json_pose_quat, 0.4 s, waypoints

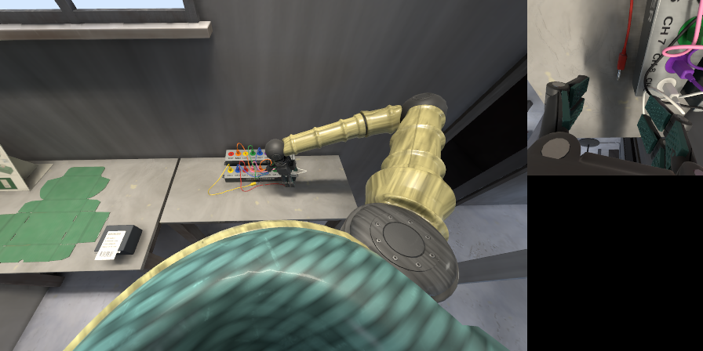R 485 -420 101, -16 -37 -91, 73 -67 14, 80. Base. Head -30 54. Camera 113 -38 836, 50 -29 -81, -51 -86 0
{"arm": {"position": [0.485, -0.420, 0.101], "rotation": [0.142, 0.902, 0.380, -0.151], "gripper": 0.080}, "base": [0.000, 0.000, 0.000], "head": [-0.532, 0.950]}

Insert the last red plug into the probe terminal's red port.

{"arm": {"position": [0.486, -0.420, 0.093], "rotation": [0.143, 0.891, 0.401, -0.160]}, "head": [-0.529, 0.948]}
